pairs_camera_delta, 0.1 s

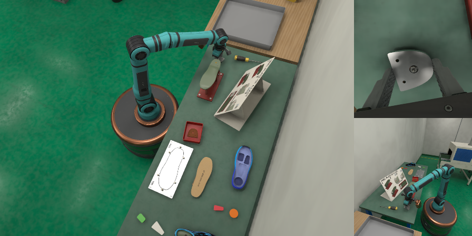R 300 -428 1903, 10 42 90, -55 78 -31, 58. Base. Camera 1588, -9 -43 -90

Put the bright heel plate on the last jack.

position x=+0 y=+0 z=+0 rotation rx=+0.0 ry=+0.0 rz=+0.1 grip=-10
